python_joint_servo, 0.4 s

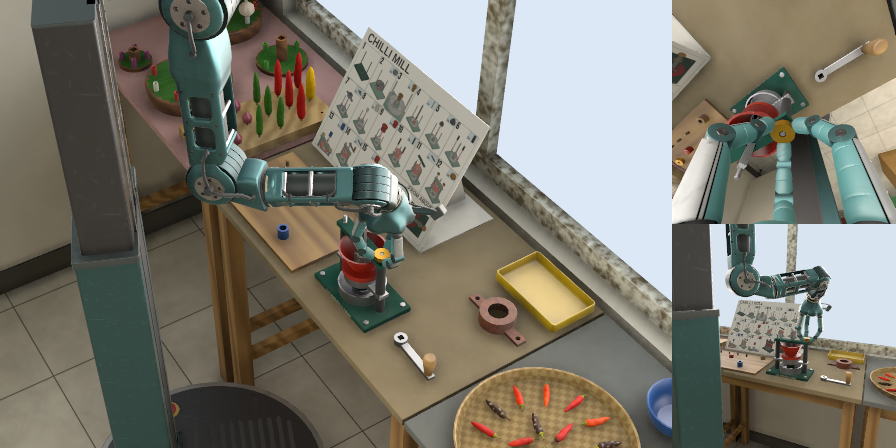R joints 22 -6 107 40 -87 116, 364 -28 165, -3 8 -100, -68 -73 -3, 24, tips 0 -21 152, 17 10 152, -17 10 152. Torso joints 826. Base. Camera 38 -1448 1590, 12 72 -68, 99 -17 0
arm.servo_j([0.379, -0.107, 1.871, 0.698, -1.527, 2.026])
arm.gripper.move(0.024)
arm.move_thumb(0.000, -0.021, 0.152)
arm.move_index(0.017, 0.010, 0.152)
arm.move_middle(-0.017, 0.010, 0.152)
torso.move(0.826)
base.move(0.000, 0.000, 0.000)

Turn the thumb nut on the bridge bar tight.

arm.servo_j([0.259, -0.202, 1.974, 0.370, -1.186, 2.675])
arm.gripper.move(0.025)
arm.move_thumb(0.000, -0.023, 0.152)
arm.move_index(0.018, 0.010, 0.152)
arm.move_middle(-0.019, 0.011, 0.153)
